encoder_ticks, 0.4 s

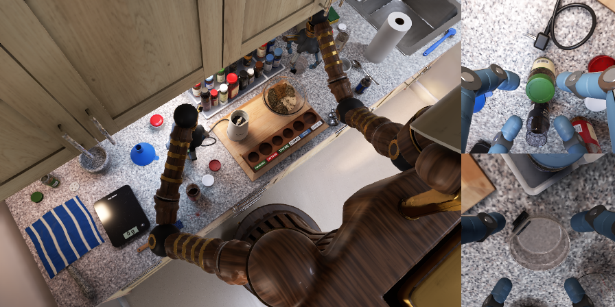R joints 40 36 -22 77 14 -111 61, 701 -546 75, 0 0 -100, 21 -98 0, 110, tips 0 -65 179, 64 0 179, 0 64 179, -64 0 179. L joints 46 44 -76 113 43 -115 123, 622 172 146, 7 5 -100, -27 -96 -6, 67, tips 0 43 179, 43 0 179, 0 -43 179, -43 0 179. Torso joints 523. Base. Camera 171 337 1333, 25 -23 -94, -60 -80 3
2501,2459,1801,2928,2203,790,2741,110,0,-65,179,64,0,179,0,64,179,-64,0,179,2567,2548,1184,3332,2535,741,3452,67,0,43,179,43,0,179,0,-43,179,-43,0,179,523,0,0,2048

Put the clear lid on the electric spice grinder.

2502,2455,1794,2900,2204,820,2715,109,0,-65,179,65,0,179,0,64,179,-64,0,179,2589,2578,1120,3315,2557,800,3477,67,0,44,179,43,0,179,0,-43,179,-43,0,179,523,0,0,2048
